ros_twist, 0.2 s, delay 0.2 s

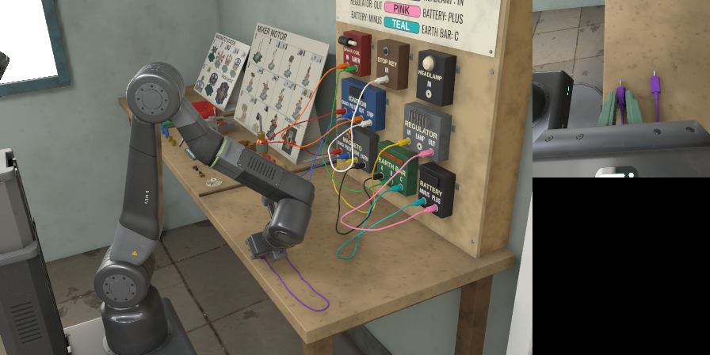R 377 -42 816, -2 70 -71, 100 2 0, 13. Base. Camera -46 -1096 1541, 36 83 -42, 91 -42 -6

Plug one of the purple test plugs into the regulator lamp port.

twist: {linear: {x: 0.104, y: -0.033, z: 0.159}, angular: {x: -0.02, y: -0.03, z: -0.79}}
gripper: {position: 0.000}
cmd_vel: {linear: {x: 0.000, y: 0.000}, angular: {z: 0.00}}
